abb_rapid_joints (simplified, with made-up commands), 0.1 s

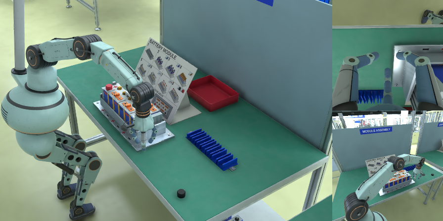R joints 75 58 50 11 70 -138, 153 -654 58, 0 0 -100, 51 86 0, 46, tips 0 -31 146, 26 16 146, -27 16 146. Torso joints 206. Base. Camera -514 -1859 1153, 45 70 -56, 84 -54 0
MoveAbsJ [74.9,58.3,50.0,10.7,69.6,-137.9], v10, fine, tool0;
g_MoveTo 45.7;
Set_thumb [0.0,-30.9,146.3];
Set_index [26.5,15.7,146.4];
Set_middle [-26.6,15.7,146.5];
Set_torso [205.8];
Set_base [0.0,0.0,0.0];

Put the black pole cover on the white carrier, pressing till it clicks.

MoveAbsJ [74.9,58.5,49.6,10.7,69.8,-137.9], v20, fine, tool0;
g_MoveTo 46.0;
Set_thumb [0.0,-31.0,146.3];
Set_index [26.6,15.7,146.4];
Set_middle [-26.8,15.7,146.5];
Set_base [-0.1,-6.2,0.0];
